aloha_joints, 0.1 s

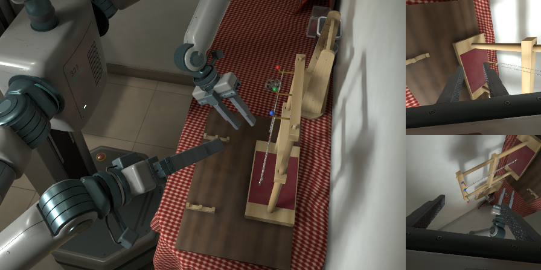R joints 106 88 -74 127 123 -45 -68, 501 -292 458, 58 75 -33, -61 12 -78, 128. L joints 118 17 -121 133 -125 69 30, 565 35 171, 62 -8 -78, 77 -7 63, 45. Torso joints 599. Base. Camera 616 -713 1113, -13 58 -80, 97 22 0
[2.067, 0.296, -2.120, 2.314, -2.178, 1.204, 0.531, 0.35, 1.845, 1.542, -1.284, 2.218, 2.144, -0.786, -1.184, 1.00, 0.599, 0.000, 0.000, 0.000]

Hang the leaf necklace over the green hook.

[2.124, 0.472, -2.187, 2.337, -2.079, 1.086, 0.330, 0.35, 1.846, 1.542, -1.284, 2.216, 2.144, -0.788, -1.183, 1.00, 0.598, 0.000, 0.000, 0.000]
